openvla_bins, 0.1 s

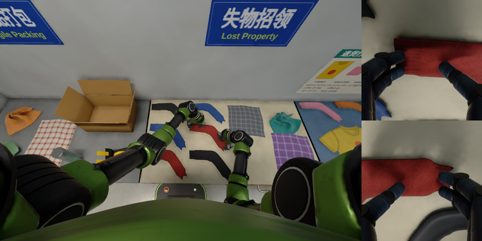R 279 149 956, 0 47 88, 52 75 -40, 45, tips 0 -32 145, 12 30 147, -12 30 147. L 105 41 1013, 0 47 88, 99 9 -5, 45, tips 0 32 146, 12 -30 147, -12 -30 147. Base. Head 0 62. Camera 1747, 0 -47 -88

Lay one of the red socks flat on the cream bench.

128 129 130 128 128 128 91 128 128 128 128 128 128 128 128 128 128 128 129 128 128 128 92 128 128 128 128 128 128 128 128 128 128 128 128 128 128
